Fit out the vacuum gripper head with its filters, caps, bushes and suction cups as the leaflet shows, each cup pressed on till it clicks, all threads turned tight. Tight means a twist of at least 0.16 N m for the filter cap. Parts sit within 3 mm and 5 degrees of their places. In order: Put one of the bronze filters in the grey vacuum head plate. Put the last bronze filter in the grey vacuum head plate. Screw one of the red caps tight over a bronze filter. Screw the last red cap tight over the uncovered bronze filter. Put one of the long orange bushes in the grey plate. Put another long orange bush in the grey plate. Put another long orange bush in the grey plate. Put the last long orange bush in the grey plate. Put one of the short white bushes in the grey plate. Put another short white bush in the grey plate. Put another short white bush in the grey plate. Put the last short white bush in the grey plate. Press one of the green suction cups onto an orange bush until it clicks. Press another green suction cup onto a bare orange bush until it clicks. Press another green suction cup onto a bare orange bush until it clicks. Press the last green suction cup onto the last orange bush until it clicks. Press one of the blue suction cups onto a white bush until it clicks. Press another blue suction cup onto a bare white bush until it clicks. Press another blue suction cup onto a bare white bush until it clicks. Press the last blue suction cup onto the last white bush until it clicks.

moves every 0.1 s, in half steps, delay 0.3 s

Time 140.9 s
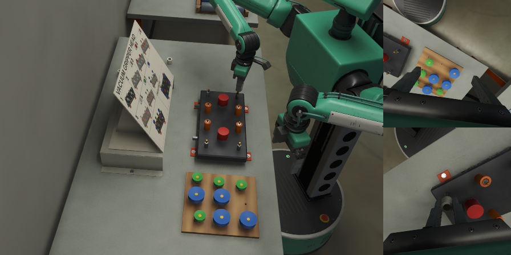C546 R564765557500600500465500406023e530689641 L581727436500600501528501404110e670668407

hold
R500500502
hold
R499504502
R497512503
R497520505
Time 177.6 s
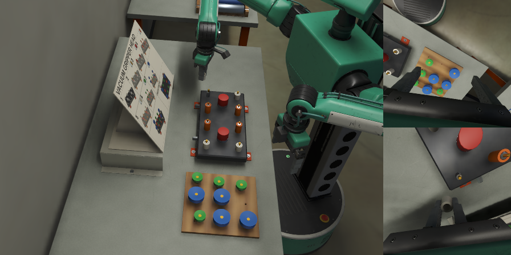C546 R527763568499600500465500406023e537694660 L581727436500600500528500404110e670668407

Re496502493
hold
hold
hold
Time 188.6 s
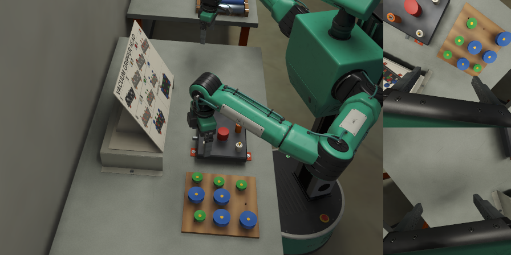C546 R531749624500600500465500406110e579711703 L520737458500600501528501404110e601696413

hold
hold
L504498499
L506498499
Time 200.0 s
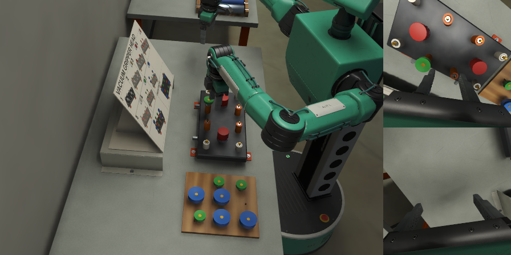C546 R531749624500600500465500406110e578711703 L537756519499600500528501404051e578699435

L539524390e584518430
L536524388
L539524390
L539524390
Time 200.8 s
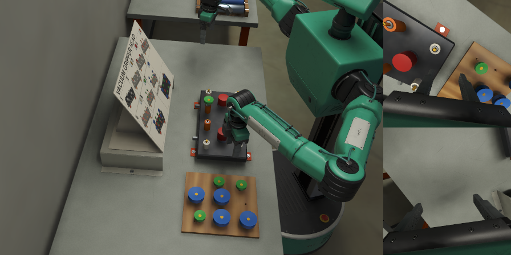C546 R531749624500600500465500406110e579711703 L552767473499600500528501404051e614709403

L516536457
L508522482
hold
hold
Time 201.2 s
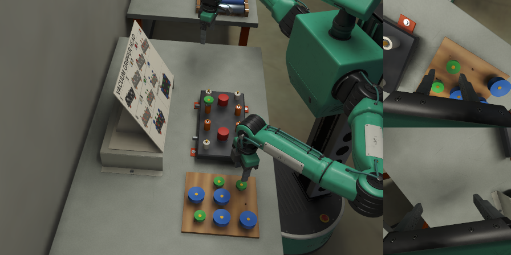C546 R531749624500600500465500406110e579711703 L558774453499600500528501404051e631713396

hold
hold
hold
L500498502
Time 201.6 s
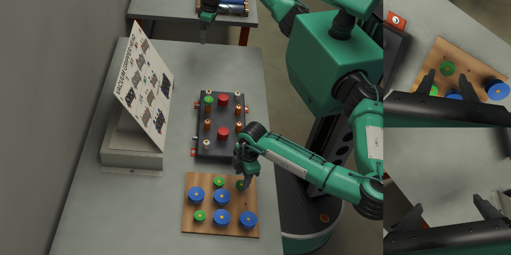C546 R531749624500600500465500406110e579711703 L559777451499600500528500404051e634714395

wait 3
L504510499
L505524497
L505538497
L504542499
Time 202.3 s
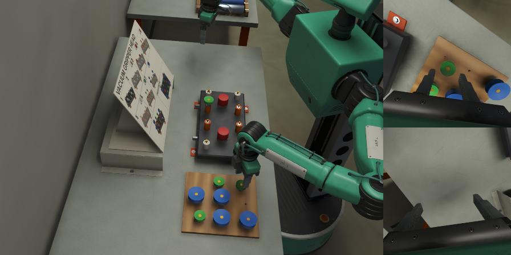C546 R531749624500600500465500406110e579711703 L559776451499600500528500404051e633714396

L502538500
L502526500
L502512500500500500500
L502504501
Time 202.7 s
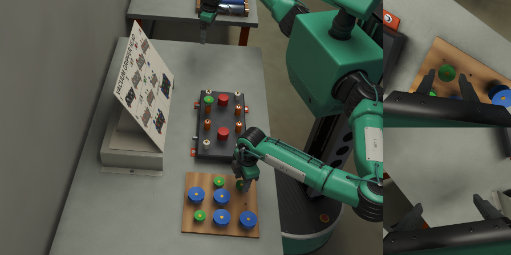C546 R531749624500600500465500406110e579711703 L559783451500600500528500404051e633717395

hold
L502498500500500500477
L502498500
hold
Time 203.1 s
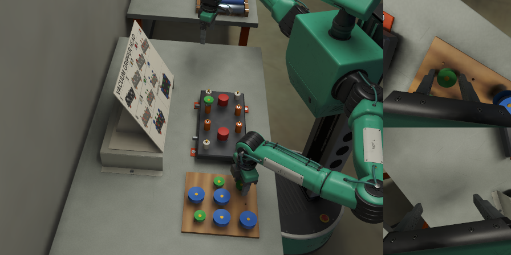C546 R531749624500600500465500406110e579711703 L559787451500600500528500404051e633718395

hold
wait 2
L501462506
L501428514e496468501
L502414541
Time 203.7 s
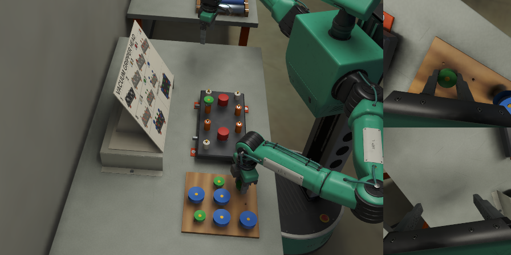C546 R531749624500600500465500406110e579711703 L559787451500600500528500404036e633718395

L503424571
L503442594
L501456605
L502464611
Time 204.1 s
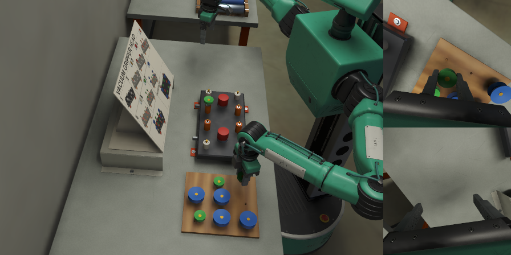C546 R531749624500600500465500406110e579711703 L559776455499600500528500404036e631713396

L502468611e413470542
L502468611
L502468611
L502470611
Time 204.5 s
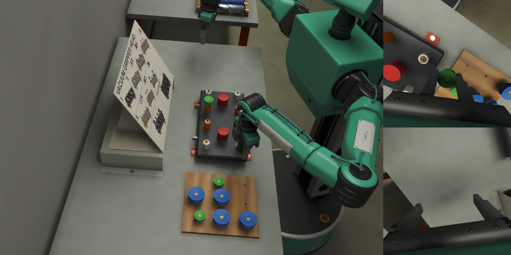C546 R531749624500600500465500406110e579711703 L559766475500600500528500404036e616709402

L503474606
L504492582e438482556
L503510555
L502514524
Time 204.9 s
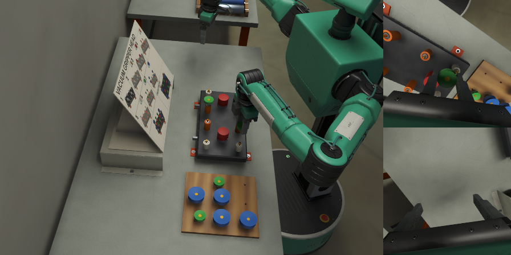C546 R531749624500600500465500406110e579711703 L560760499500600500528500404036e597702414

hold
hold
L504498499
hold
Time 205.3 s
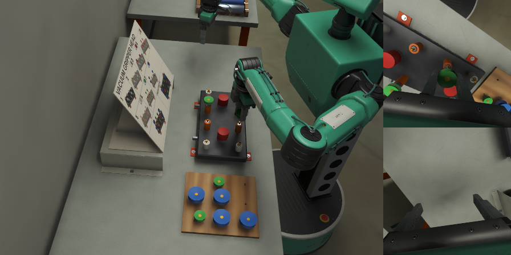C546 R531749625500600500465500406110e579711703 L560760512501600500528500404036e588700423

L504506499
L503516497
L503518495
L503512497
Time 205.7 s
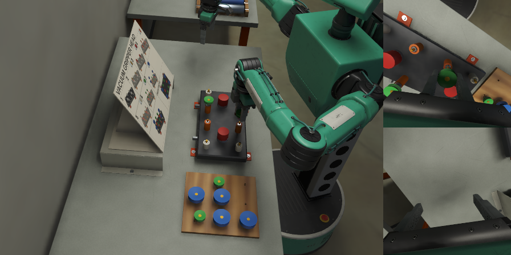C546 R531749624500600500465500406110e579711703 L560760512500600500528500404036e588701423

L504510499
L504510499
L502510500
L501508498
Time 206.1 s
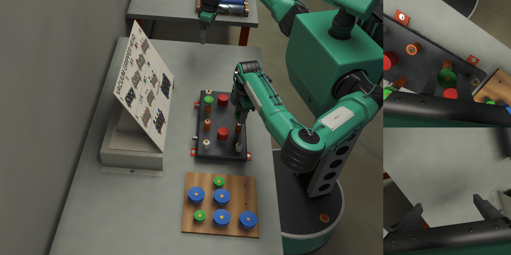C546 R531749624500600500465500406110e579711703 L560763511500600500528500404036e587702422

hold
L502500500
hold
hold
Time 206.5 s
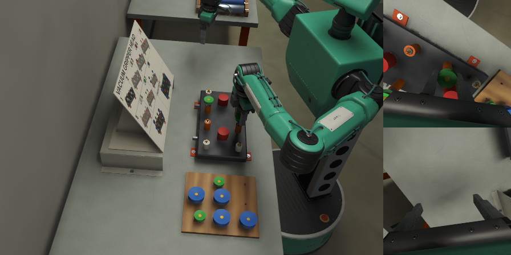C546 R531749624500600500465500406110e579711703 L560766511501600500528500404036e587703423

L502508500
L502518500
L502522500
L502518500
L502520500
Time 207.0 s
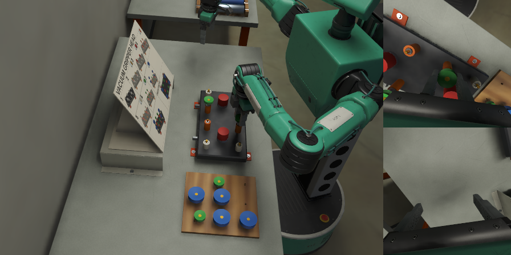C546 R531749624500600500465500406110e579711703 L560766511501600500528500404036e587704423

L502522500500500500500
L502516500
L502506500
L502500500
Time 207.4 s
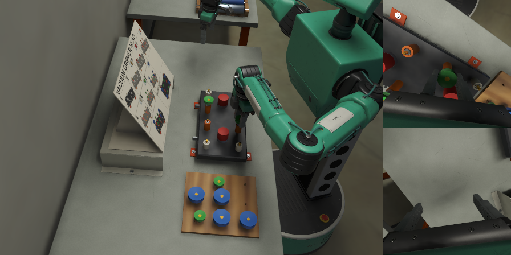C546 R531749624500600500465500406110e579711703 L560768511500600500528500404037e587705422

L502496500
L502494500
hold
hold
L504498499
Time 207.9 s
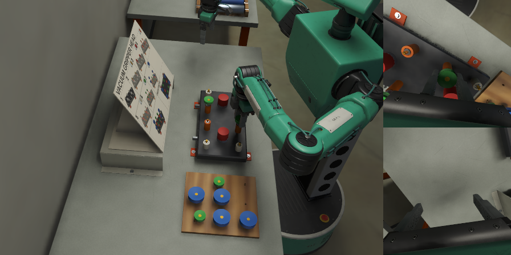C546 R531749624500600500465500406110e579711703 L560768511500600500528500404036e587705422

hold
hold
hold
L502498500500500500515
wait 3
L503486495500502500500
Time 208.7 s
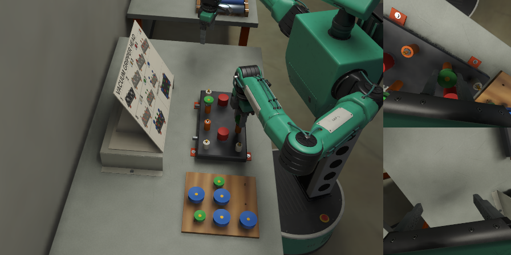C546 R531749624500600500465500406110e579711703 L560768511500600500528500404044e587705422

L500452492500504500500
L492430475500508500500
L479440441500514500500
L468470411500518500500
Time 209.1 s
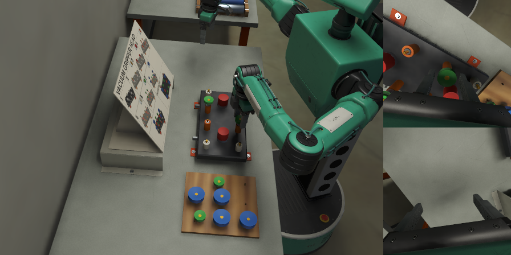C546 R531749624500600500465500406110e579711703 L560766511500600500527500404051e587704422

L462498394500518500500
L461514392500518500500e557522455
L462520394500520500500e553520462
L460520397500520500500
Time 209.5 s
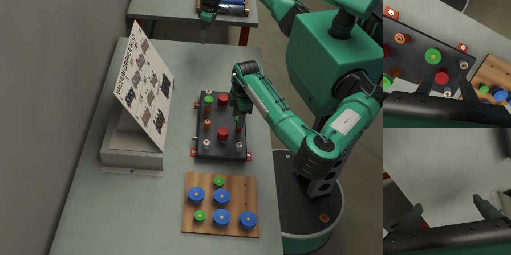C546 R531749624500600500465500406110e579711703 L555756498500600500517500402051e595701416

L460520397500520500500
L462520394498520500500
L462520394498520500500
L460520395500518500500
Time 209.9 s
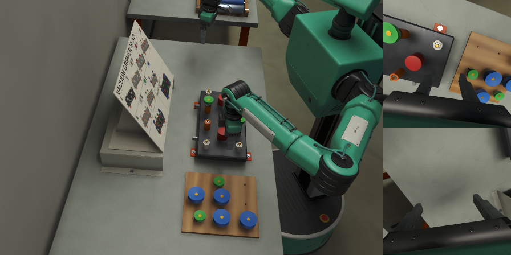C546 R531749624500600500465500406110e579711703 L546760476501600501503501400051e607706407

L460520397500518502500e522512488
L460520397500520502500e517506492
L460518397499520502500
L460520397498520500500
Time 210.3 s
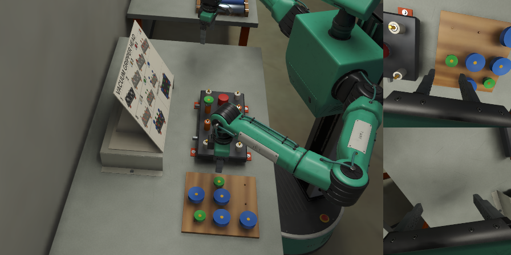C546 R531749624500600500465500406110e579711703 L537765454501600501490501401051e614711403

L458522397498520500500
L463528408500518500500
L474534434500514502500
L484534461499510502500
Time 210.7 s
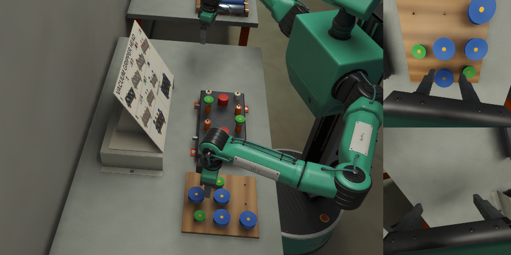C546 R531749624500600500465500406110e579711703 L528769432500600500475500403051e616713401

L494520485
hold
hold
hold
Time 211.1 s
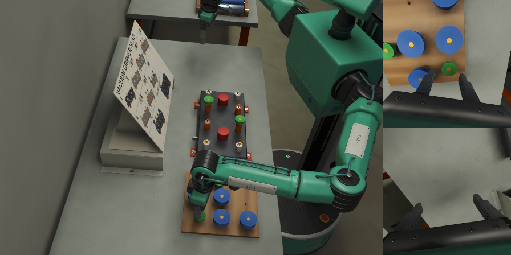C546 R531749624500600500465500406110e579711703 L523776420500600500466500406051e614716402

L501510498
L501522494
L501536496e495508503
L501544498
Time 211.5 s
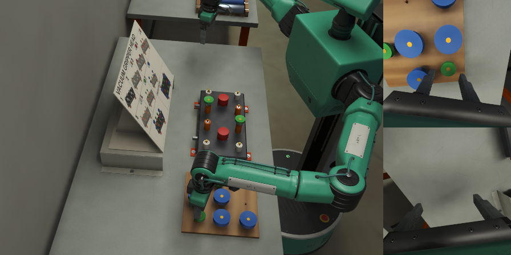C546 R531749624500600500465500406110e579711703 L522776420500600500466500406051e614717402

L502538500
L502526501
L502512500
hold
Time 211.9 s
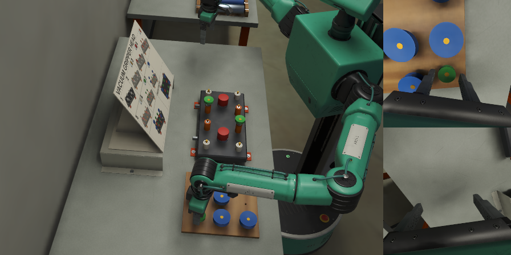C546 R531749624500600500465500406110e579712703 L522785419500600500466500406051e614718402

hold
L502498501500500500477
hold
hold
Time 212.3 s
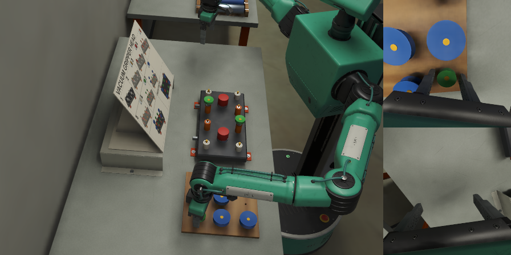C546 R531749624500600500465500406110e579711703 L522787419500600500466500406051e614720402

hold
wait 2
L503464503
L503432514
L504418542
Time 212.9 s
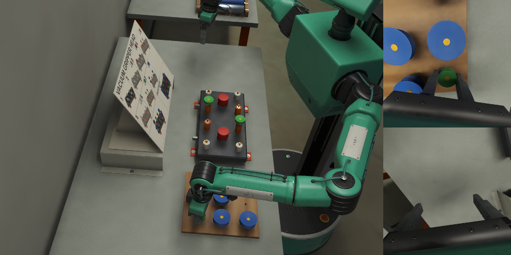C546 R531749624500600500465500406110e579712703 L522787419500600500466500406036e614720402

L507430572e487470507
L509448595e478474512
L509464605e471482515
L510476609e465488519
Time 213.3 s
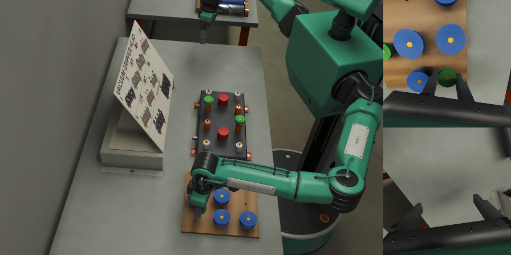C546 R531749624500600500465500406110e579711703 L523777423500600500466500406036e614717402

L510478609e462488522
L511478611
L511478611
L510478609
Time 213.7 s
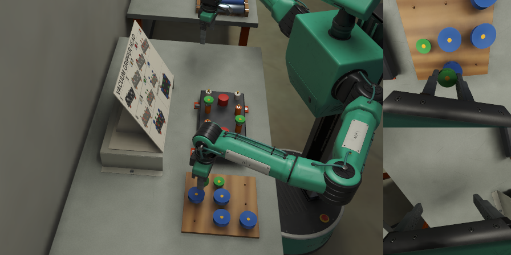C546 R531749624500600500465500406110e579711703 L524768443500600500466499406036e609712405

L510480609e447486538
L511478611500500500500e446480542
L511478611
L510478609
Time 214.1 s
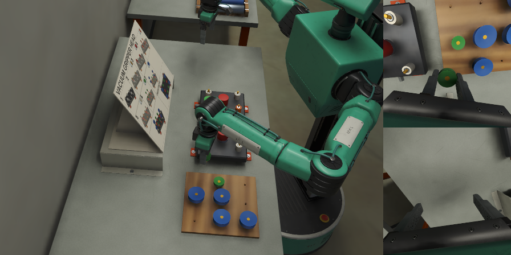C546 R531749624500600500465500406110e579711703 L526764466500600500466500406036e601710410

L510478609
L510482609e444484559
L511486604e447486560
L510502582e459494549
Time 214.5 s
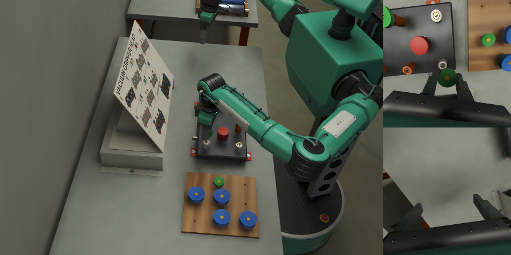C546 R531749624500600500465500406110e579711703 L529759492500600500466500406036e587706422

L507516552
L504516524
hold
hold
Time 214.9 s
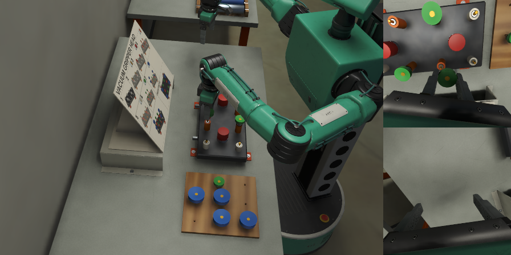C546 R531749625500600500465500406110e579711703 L530758511500600499466500406036e579703431

hold
hold
hold
L503500497
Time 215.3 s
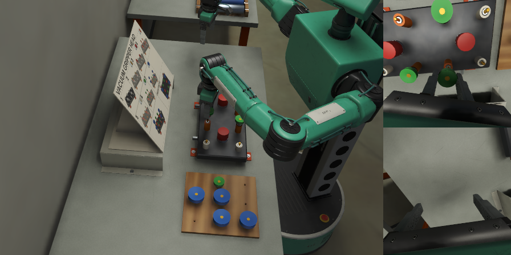C546 R531749624500600500465500406110e579711703 L530760514500600500466500406036e578704433

hold
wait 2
L501506496
L499514494
L499516494
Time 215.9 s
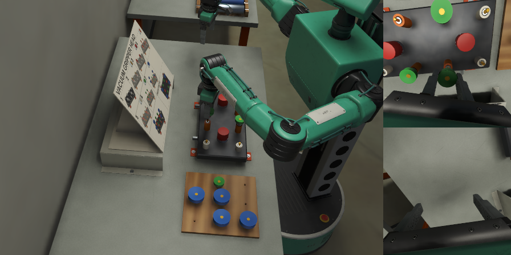C546 R531749624500600500465500406110e579711703 L531760514500600500466500406036e578704433

L501510498
L504508499
L504510499
L502510500
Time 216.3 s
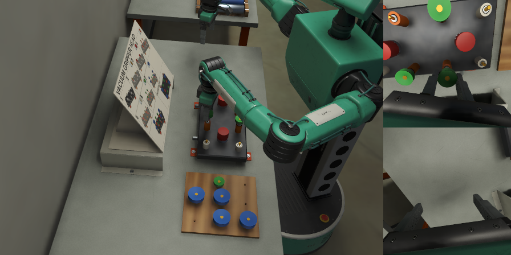C546 R531749624500600500465500406110e579711703 L530763513500600500466500406036e578706433

L502508500
hold
hold
hold
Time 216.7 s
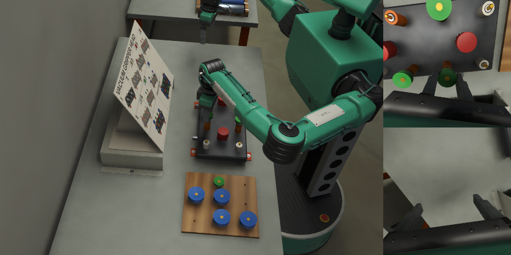C546 R531749624500600500465500406110e579711703 L530765513500600500466500406036e577707433

L503508497
L503518497
L501520498
L502518500
L501520498
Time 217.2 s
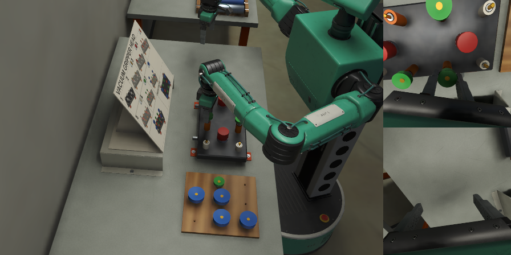C546 R531749624500600500465500406110e579711703 L530766513500600500466500406036e578708433

hold
L501514498
L501506498
L502500500
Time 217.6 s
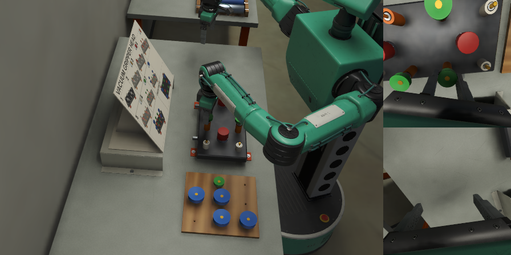C546 R531749624500600500465500406110e579711703 L530767513500600500466500406036e577709433

L502494500
hold
hold
L504498499
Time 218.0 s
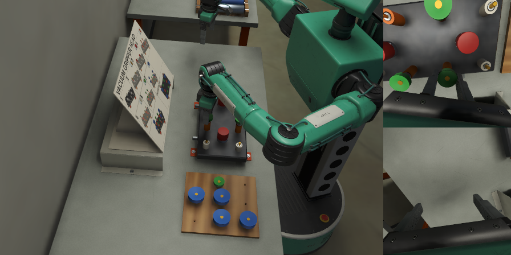C546 R531749624500600500465500406110e578711703 L530767513500600500466500406036e577709433

hold
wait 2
L504498499500500500515
hold
hold
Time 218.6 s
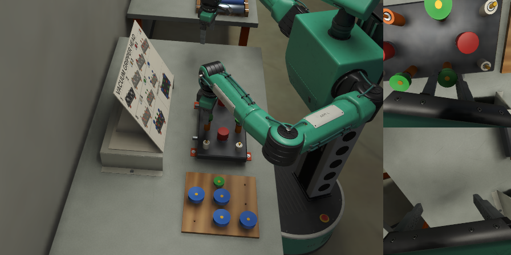C546 R531749624500600500465500406110e579711703 L530767513500600500466500406036e577709433

hold
L501486498
L502452491500502502500
L505432472500506502500
L513448437500510500503
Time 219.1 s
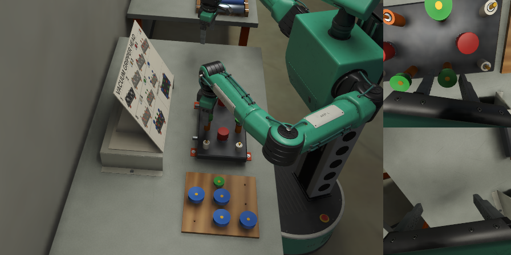C546 R531749624500600500465500406110e579711703 L530767513500600500466500406051e578708433

L519480409500512498500
L519510394500514500500e564508433
L519528392500516500500
L521532392500516500500
